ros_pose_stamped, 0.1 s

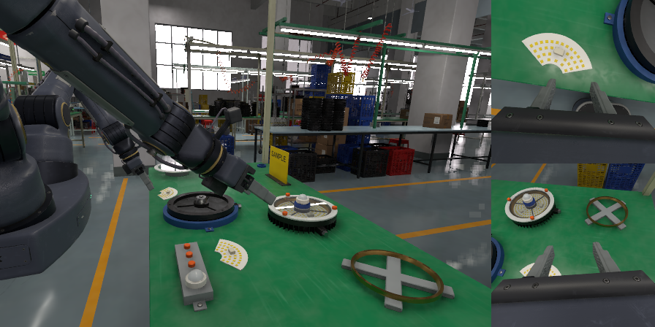R 515 -275 202, 78 14 -60, 20 -98 2, 64. L 344 332 53, 47 -5 -88, 1 -100 6, 57. Base. Camera 285 -759 385, 38 90 -22, 92 -38 3
right_pose: {position: {x: 0.5150, y: -0.2750, z: 0.2021}, orientation: {x: -0.891, y: -0.093, z: -0.443, w: 0.033}}
right_gripper: {position: 0.0640}
left_pose: {position: {x: 0.3443, y: 0.3319, z: 0.0529}, orientation: {x: 0.970, y: 0.014, z: 0.241, w: 0.027}}
left_gripper: {position: 0.0569}
base: {forward: 0.0000, left: 0.0000, turn_left: 0.000}

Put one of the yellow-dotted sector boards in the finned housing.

right_pose: {position: {x: 0.5166, y: -0.2875, z: 0.2053}, orientation: {x: -0.889, y: -0.061, z: -0.453, w: 0.031}}
left_pose: {position: {x: 0.3733, y: 0.3284, z: 0.0681}, orientation: {x: 0.944, y: -0.021, z: 0.327, w: 0.042}}
left_gripper: {position: 0.0509}
